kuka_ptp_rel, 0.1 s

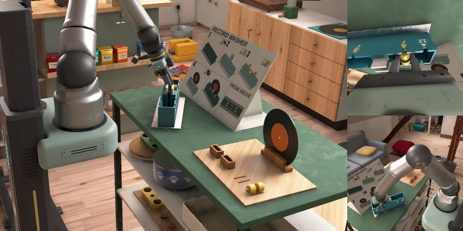R joints -64 37 -32 119 -10 21 80, 464 223 843, 34 -21 -92, 53 85 0, 28. Torso joints 495. Base. Camera -353 -1351 1555, 42 80 -43, 89 -46 2

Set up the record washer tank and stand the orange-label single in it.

PTP_REL {A1 -0.25, A2 0.08, A3 -0.18, A4 0.02, A5 -0.05, A6 -0.03, A7 0.15}
GRIP(36.4)
